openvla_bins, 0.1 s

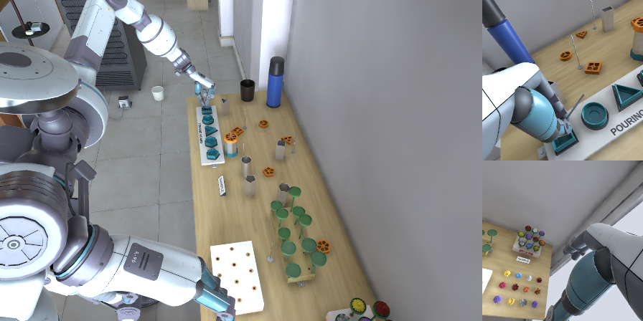R -96 207 472, -1 69 72, 99 9 -8, 119, tips 21 -14 152, 30 130 154, 6 130 155. L -185 -304 1676, 0 82 57, -100 0 0, 0, tips 21 -44 154, 25 -63 154, 9 -55 83. Base. Camera 1931, 0 -69 -72

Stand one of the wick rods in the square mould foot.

128 128 128 128 128 128 255 128 128 128 128 128 128 128 128 128 129 126 130 113 128 128 0 128 128 128 128 128 128 128 128 128 128 128 128
